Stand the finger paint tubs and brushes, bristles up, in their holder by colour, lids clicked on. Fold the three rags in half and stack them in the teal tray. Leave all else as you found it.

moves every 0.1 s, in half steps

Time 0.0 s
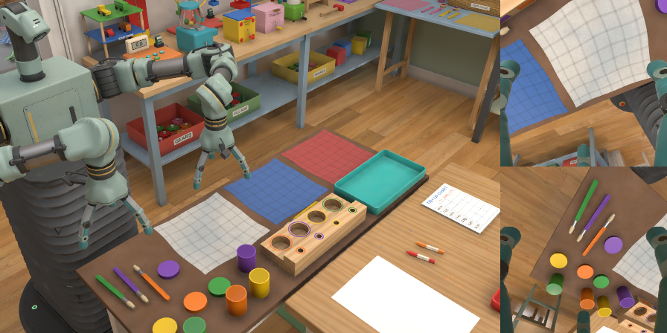C536 R419692458500600500568500573142t500418647i571541647m429541647e351644445 L476703524500600500432500427142t500582647i571459647m429459647e474651594

R497498500 L497498500
R494498500
R491498498 B501501501
R487498497 B501502503
R484498494500502500500 B502504504
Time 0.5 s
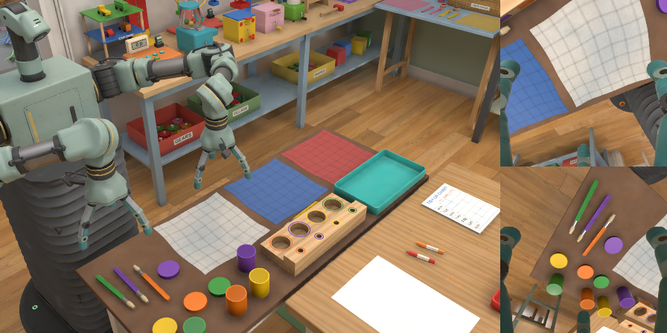C536 R419692458500600500568500573142t500418647i571541647m429541647e351644444 L476703524500600500432500426142t500582647i571459647m429459647e475651595

R478498492 B503505505
R472496489500504500500 B504506506
R466496487500504500500 B504507508
R461498484500504500500 B504508509
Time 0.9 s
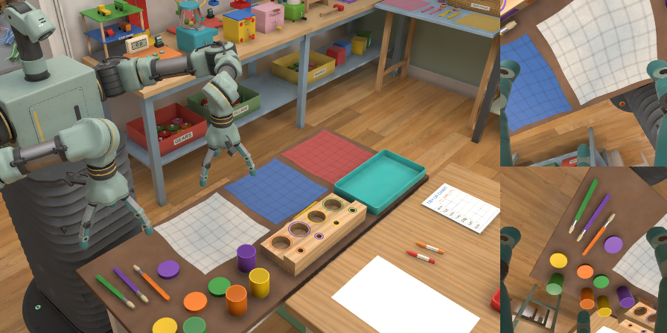C536 R420692458500600500568500573142t500418647i571541647m429541647e352644443 L480703527500600500434500425142t500582647i571459647m429459647e477651598

R456496483500504500500 L497496503 B505509510
R452498482500506500500 B506510511
R447498478500506500500 B507511512
R444498475500506500500 B507512513
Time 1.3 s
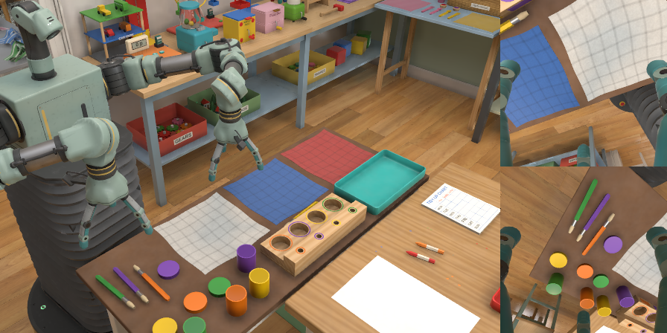C536 R420692458500600500568500573142t500418647i571541647m429541647e352645442 L486703534500600500436500423142t500582647i571459647m429459647e480651603

R440498474500506500500 B507512514
R436498473500508500500 B507513515
R433498473500508500500 B508514516
R431496469500508500500 B509515517
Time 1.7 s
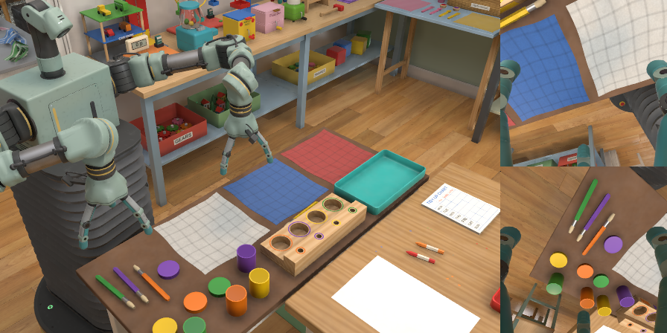C536 R420692458501600500568500573142t500418647i571541647m429541647e352646440 L493703542500600500439500420142t500582647i571459647m429459647e484651611

R431496469500508500500 B509515517
R428498469499508502500 B509515517
R426498470499508502500 B509516517
R423498470500508500500 B509516518
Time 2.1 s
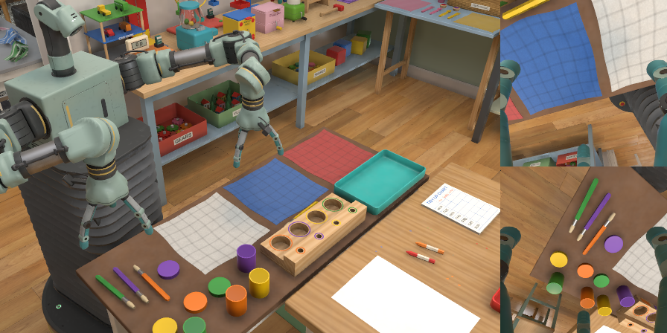C536 R420692458500600500568500573142t500418647i571541647m429541647e353646439 L500703550500600500443500418142t500582647i571459647m429459647e489651619

R424498468502508501500 B509516518
R424496468502508501500 B509516518
R424496466500508500500 B509516518
R425498467500508500500 B509516518
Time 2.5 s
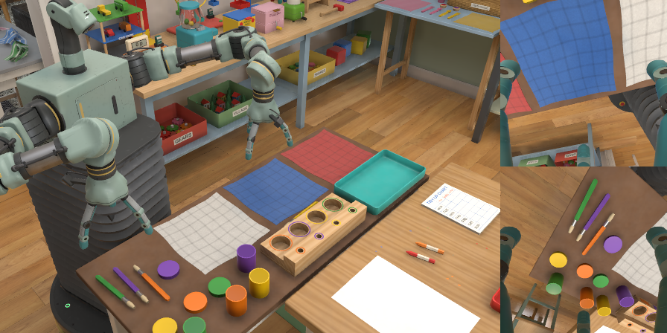C536 R420692458500600500568500573142t500418647i571541647m429541647e353648440 L509703562500600500448500415142t500582647i571459647m429459647e493651629

R424498468500508500500 B509516518
R426498470499508502500 B509516517
R428496469499508502500 L499498502 B509515517
R431498472499508502500 B508514516
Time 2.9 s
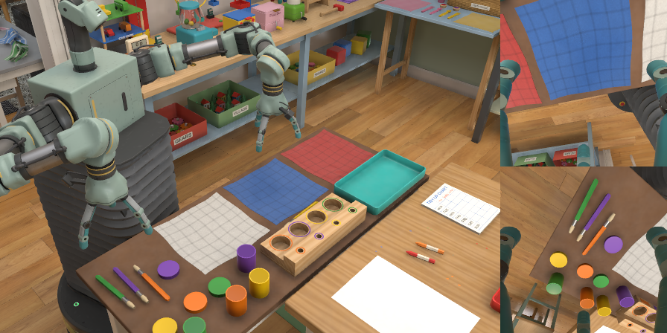C536 R420692458500600500568500574142t500418647i571541647m429541647e353650442 L516703572500600500452500412142t500582647i571459647m429459647e497651639

R434498472500508500500 B508514515
R436498473500508500500 B508513514
R439496476500508500500 B508512514
R446498477 B507512514
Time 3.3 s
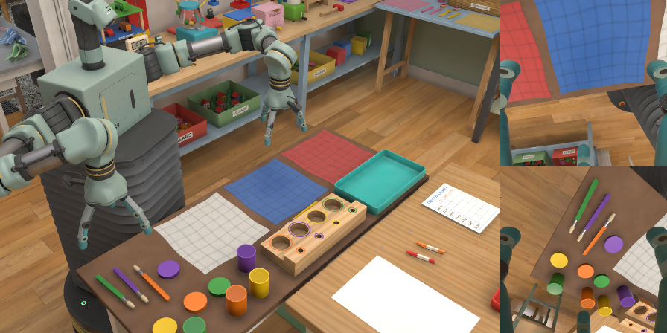C536 R419692458500600500568500573142t500418647i571541647m429541647e353653444 L521703580500600500455500411142t500582647i571459647m429459647e500651647

R447498478500506500500 B506511513
R452498482 B505510511
R456496483500506500500 B505509510
R459498483 B505508508
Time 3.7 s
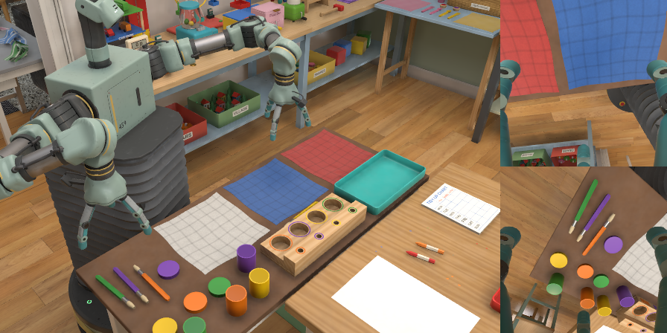C536 R419692458501600500568499573142t500418647i571541647m429541647e353656447 L525703588500600500458500409142t500582647i571459647m429459647e502651653

R466496487499504502500 B504507508
R472498489 B503505506
R477498493499502502500 B503504505
R481498494500502500500 B502503504
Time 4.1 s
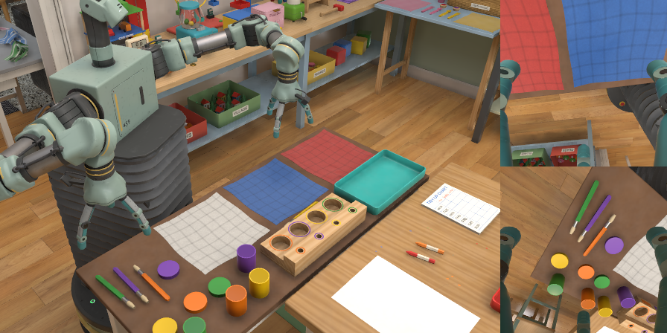C536 R419692458500600500568500573142t500418647i571541647m429541647e353658448 L527703591500600500459500409142t500582647i571459647m429459647e503651657

R487498494 B501503503
R493496499
hold
hold
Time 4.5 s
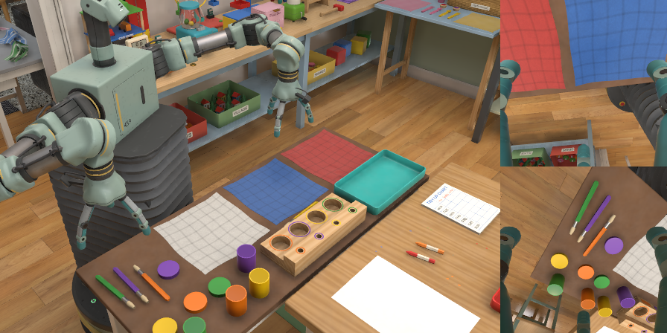C536 R419692458500600500568500573142t500418647i571541647m429541647e353658449 L527703592500600500460500408142t500582647i571459647m429459647e503651658

hold
R508512509500494500500t500503500i497499500m503498500
R520526520500486500500t500512500i490494500m510494500
R533548532500476500500i490494500m510494500
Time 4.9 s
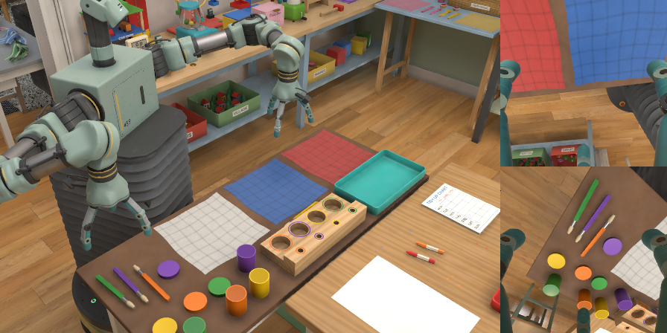C536 R420695459500600500565500576132t500426647i564537647m436537647e354659448 L527703592500600500460500408142t500582647i571459647m429459647e503651658

R545562539500470500500t500510499i491495499m509495499
R556578546500464500500t500507499i491495499m509495499
R562584551500460500500t500505500i490494500m510495500
R560586553500458500500t500505500i490494500m511494500
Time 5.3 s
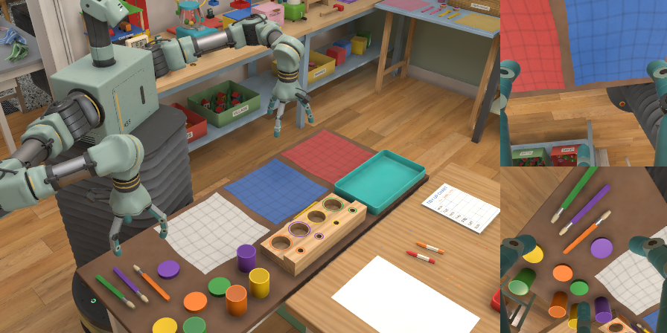C536 R430708467499600500547501588108t500435646i552530647m448530647e362660447 L527703592500600500460500408142t500582647i571459647m429459647e503651658

R557580550501460498500t500506500i489494500m511494500
R551572545501466498500t500508500i490494500m510494500
R544560538500472497500t500509500i496497500m504497500
R535548530500478497500t500509500i496497500m504497500
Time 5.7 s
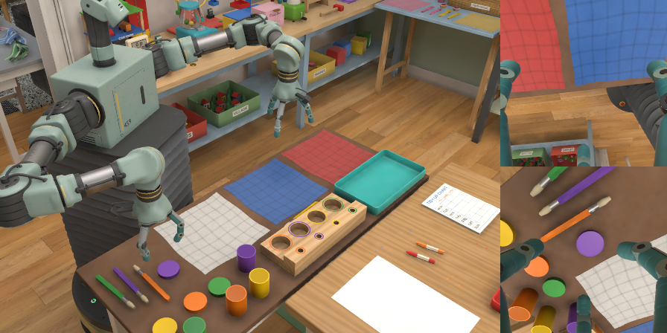C536 R439721474500600500528500596087t500445646i543525647m457525647e373662446 L527703592500600500460500408142t500582647i571459647m429459647e503651658

R524536524500482497500t500509500i497498500m503498500
R514520515t500499500i499500500m501499500
R506508508500494500500t500506499i488493498m512493498
Rt500503500i499500500m501500500
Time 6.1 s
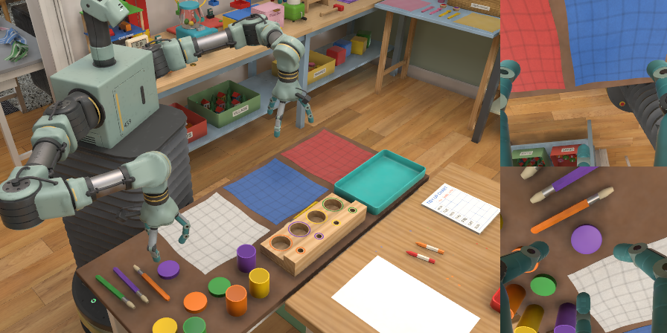C536 R442725476500600500522500598072t500451646i536521646m464521646e378664446 L527703592500600500460500408142t500582647i571459647m429459647e503651658

Rt500508500i492496499m508496499
R497496500t500502501i504503501m495503501
R497498500
R497514503e503498500
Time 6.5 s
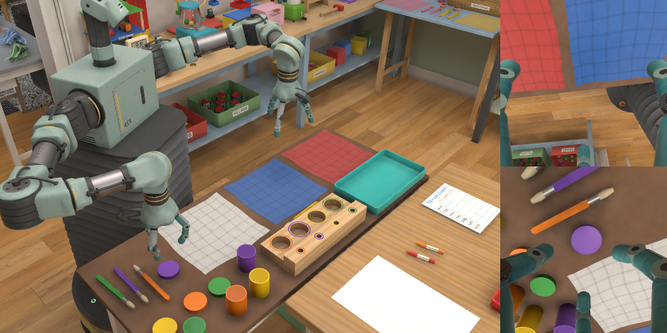C536 R442725476500600500522500598074t500454647i538522647m461522647e378664446 L527703592500600500460500408142t500582647i571459647m429459647e503651658

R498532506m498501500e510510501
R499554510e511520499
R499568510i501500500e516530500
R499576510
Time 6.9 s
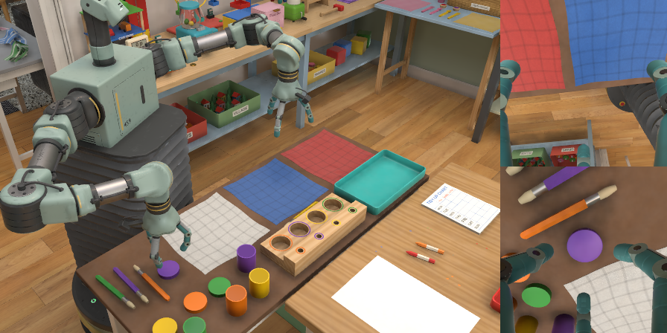C536 R442735477499600500522500598075t500454647i539523647m460523647e379666446 L527703592500600500460500408142t500582647i571459647m429459647e503650658

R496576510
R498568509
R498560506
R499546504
